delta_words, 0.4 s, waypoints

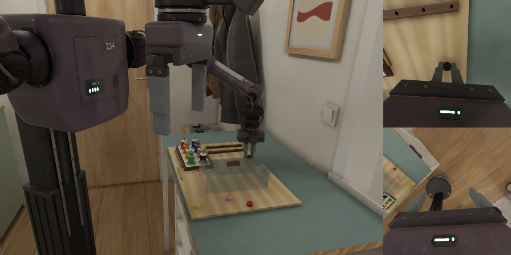R -12 109 368, 0 100 0, -40 0 -92, 110. L 261 515 1076, 0 100 0, 100 0 3, 19. Base. Camera 559, 0 34 94, 100 -1 0

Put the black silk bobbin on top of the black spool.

R left 1 away 1 tipaway 0 L left 136 up 51 near 22 tipaway 0 close 19 B500500500
